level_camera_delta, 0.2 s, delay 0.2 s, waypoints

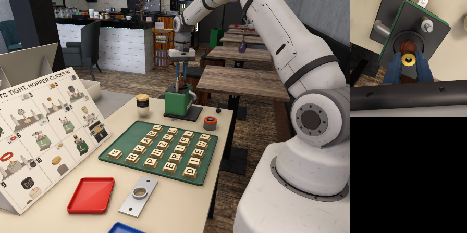R 35 317 1013, 0 100 0, -97 0 -23, 21. Base. Camera 500, 1 46 89, 100 -2 0

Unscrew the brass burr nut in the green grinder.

R500501500500500500507 B500500500
